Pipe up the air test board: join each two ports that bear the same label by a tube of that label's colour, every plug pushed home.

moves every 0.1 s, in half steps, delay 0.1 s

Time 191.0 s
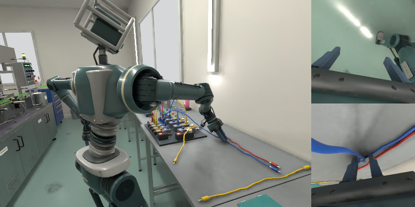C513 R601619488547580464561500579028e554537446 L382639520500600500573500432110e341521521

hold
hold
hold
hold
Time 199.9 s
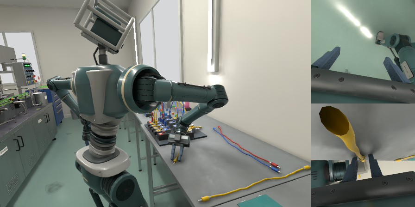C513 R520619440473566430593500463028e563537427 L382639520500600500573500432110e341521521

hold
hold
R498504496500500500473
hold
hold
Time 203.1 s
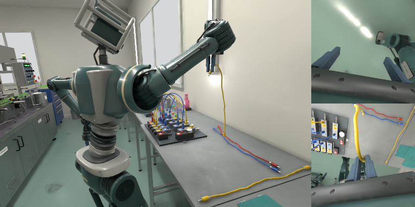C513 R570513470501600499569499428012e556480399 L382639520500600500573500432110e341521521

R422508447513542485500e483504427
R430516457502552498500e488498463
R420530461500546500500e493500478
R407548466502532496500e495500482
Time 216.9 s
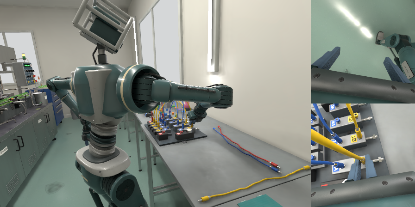C513 R557602523482577562595498530013e566536418 L381639520500600500573500432110e341521522

R500506498
hold
hold
R500518498496500500500
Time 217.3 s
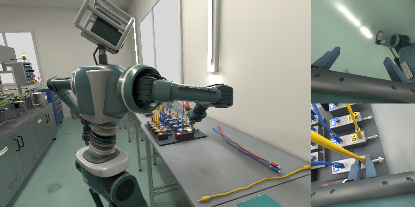C513 R557602523482578560595499530013e566536418 L382639520500600500573500432110e341521522

R500526498492500498500
R500530498488500496500
R500530498486500497500
R500526496486500497500
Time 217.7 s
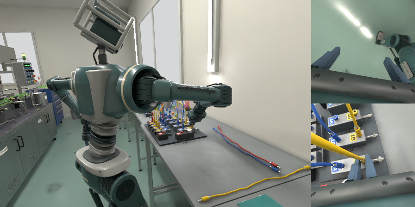C513 R557603523483580558595498530012e565535420 L381639520500600500573500432110e341521522

R500526496488500498500
R500528496492500498500
R500524496498500500500
R500514496500500500500
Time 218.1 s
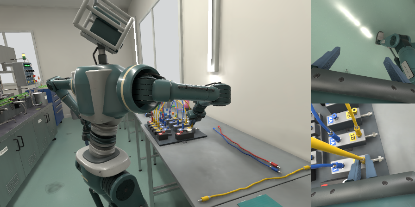C513 R557603523484581556595498530012e565535421 L381639520500600500573500432110e341521522

R500502496e502490500
R500498498
hold
hold
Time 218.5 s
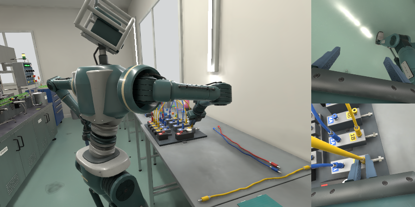C513 R557603523484581556595499530013e566534421 L382639520500600500573500432110e341521521

R500498498500500500511
hold
hold
R500500500
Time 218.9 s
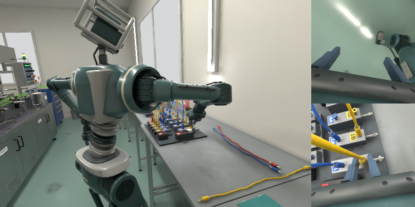C513 R557603522484581556595498530024e566534421 L382639520500600500573500432110e341521521

R502484490498500500500
R509456470
R526440441492500498500
R546444410478500495500
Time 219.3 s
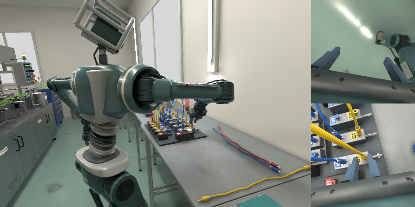C513 R558597519484582555595499530024e567531418 L382639520500600500573500432110e341521521

R563466388466500491504e508454440
R573492379458500488500e506460454
R579512373451500486503e501470470
R581520373447498486500e499478478
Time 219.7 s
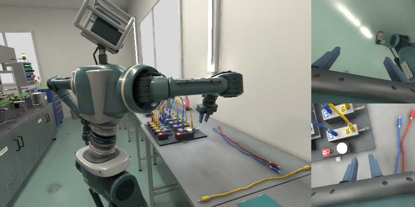C513 R572592496490594534595499530029e568523405 L382639520500600500573500432110e341521522

R585522371445496484500e498482488
R585522371445496482500e500486498
R587520370441496482500e500490508
R589520372439496479500e499496514
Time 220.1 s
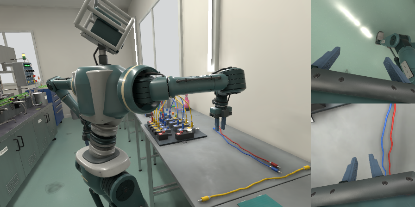C513 R589595469502600496595499532029e568519402 L382639520500600500573500432110e340521521

R589520372437498479500e499502522
R589516374437498477500e501508532
R589518374437500477500
R587524376437500477500
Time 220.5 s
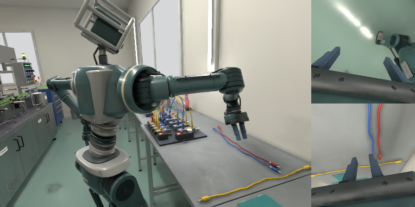C513 R607599443516588455594500534029e568519406 L382639520500600500573500432110e341521521

R574532393449502482500
R551538424466500489500e495556516
R528532455482500493500e496546504
R511518480e498526502
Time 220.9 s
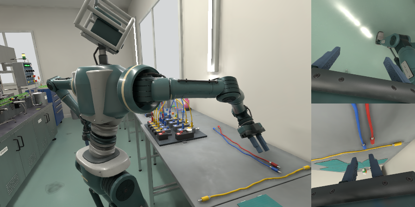C513 R620605424523568431595501533029e568528411 L382639520500600500573500432110e341521521

hold
hold
hold
hold
R506516488498498500500
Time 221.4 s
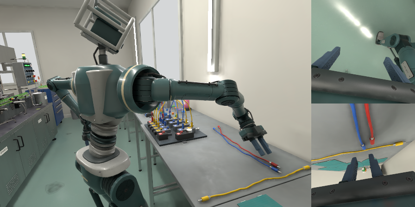C513 R621606423524567429595500532029e568531412 L382639520500600500573500432110e341521521

R513534475500496500500
R518550461500494500500
R520554457
R518546463500496500500
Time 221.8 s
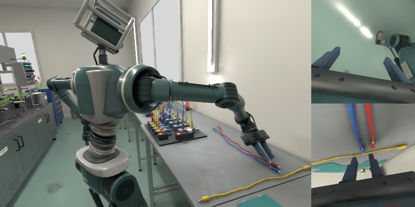C513 R623612419526566430594500535029e567534411 L382639520500600500573500432110e341521521

R511532474
R505518486
R502506494
hold
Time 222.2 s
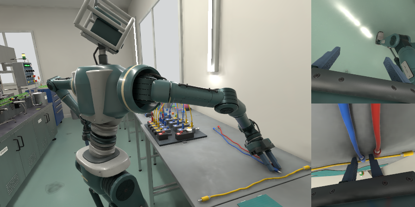C513 R626619413527566430593500536029e566538410 L382639520500600500573500432110e341521521

hold
R502504498500500500471
hold
hold
hold
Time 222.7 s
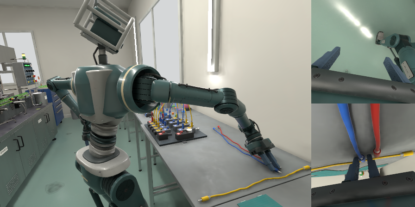C513 R626619413527566430593500536016e566539410 L381639520500600500573500432110e341521521

hold
R500504498
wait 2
R498470504508502502500
R496432512516506505500
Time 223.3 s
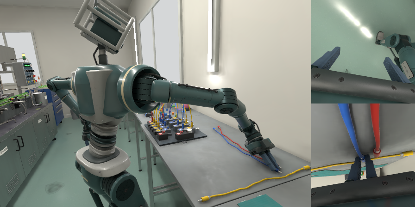C513 R626619413527567430593500536012e566539410 L382639520500600500573500432110e341521521

R493398528528514509500e510428448
R484386545536522511500e508432460
R482378557538530512500e501438468
R479378561536532507500e499444482
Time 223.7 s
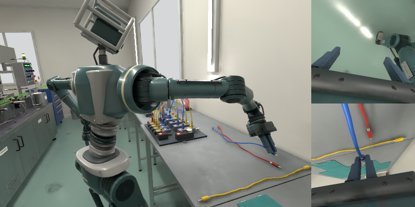C513 R623598420515581444597499525012e568526400 L382639520500600500573500432110e341521521

R479380563534534505500
R477380565534536503500
R475382565534538501500
R473380563532538499500
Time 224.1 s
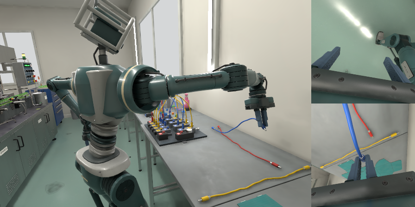C513 R619573433501593464600499500012e568516398 L382639520500600500573500432110e341521521

R471380561530538497500
R467380561530538495500e492456496
R462382558530540493500e490454490
R456384556528542491500
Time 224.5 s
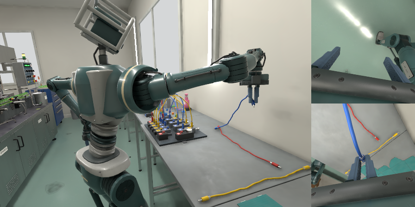C513 R613548446497599486596499472012e567507397 L382639520500600500573500432110e341521521

R448386552529546487500
R436392545529548485500
R420406537531550481500
R409424528529552477500e484484447
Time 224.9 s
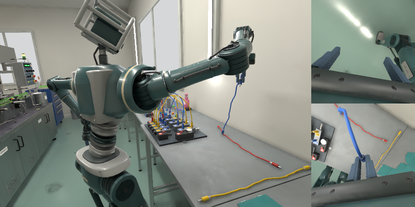C513 R601525456506600507582499443012e564500392 L382639520500600500573500432110e341521521

R397444518527552473500e482486445
R390464509525552471500
R386488501523552469500
R388508497519552469500
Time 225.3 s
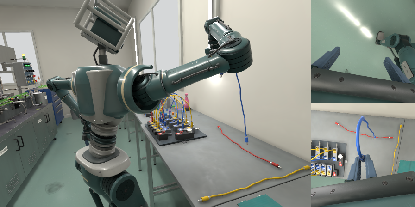C513 R579514459532593519555498417012e561497382 L382639520500600500573500432110e341521521

R404542500515548471500
R420572509511544474500
R431596525505526484500e510486556
R434604543500504494500e513492571
